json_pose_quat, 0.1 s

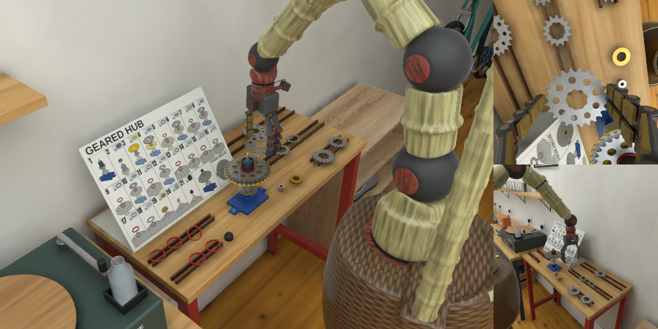R 499 -274 118, 2 -2 -100, -87 49 -3, 98. Base. Camera 55 821 919, 33 -73 -60, -91 -41 -1
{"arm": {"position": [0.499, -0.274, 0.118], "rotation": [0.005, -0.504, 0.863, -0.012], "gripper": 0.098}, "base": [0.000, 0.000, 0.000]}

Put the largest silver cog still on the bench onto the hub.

{"arm": {"position": [0.496, -0.246, 0.161], "rotation": [0.006, -0.510, 0.860, -0.013], "gripper": 0.086}}
